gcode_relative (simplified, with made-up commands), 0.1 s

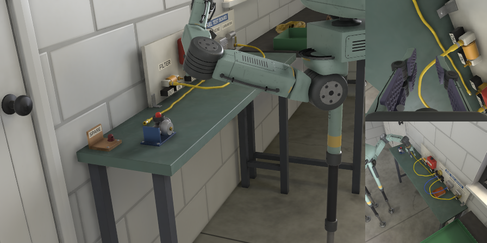R 521 -432 946, 22 -23 -95, 31 -91 29, 32. Base. Camera 865 1191 1361, -17 -92 -35, -97 22 -9

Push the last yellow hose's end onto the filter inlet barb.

G91 G1 X21.6 Y13.0 Z-5.7 A1.6 B1.1 C4.1 S31.8
